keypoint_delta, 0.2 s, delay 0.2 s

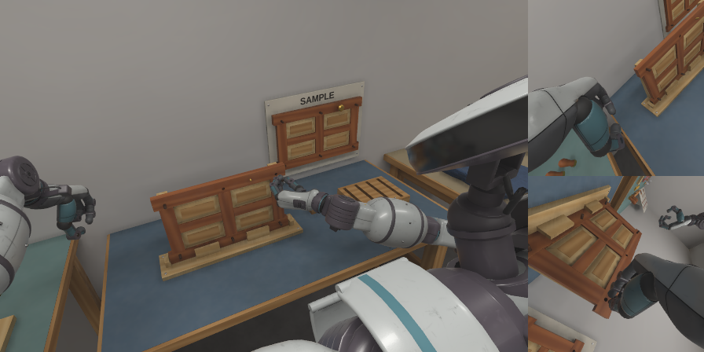R 21 540 889, -20 -9 98, -98 1 -20, 0, tips 22 45 153, 34 65 154, 9 66 154. L -514 476 618, -1 100 1, 8 1 -100, 12, tips 24 -36 133, 26 -81 135, 9 -55 93. Base. Camera 1610, -4 50 87, 100 9 0

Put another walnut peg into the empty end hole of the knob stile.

R507500505485501499486501496t500502500i499500500m500500500 L500500500500500504500500495t500500500i499500500m500500500 B500500500
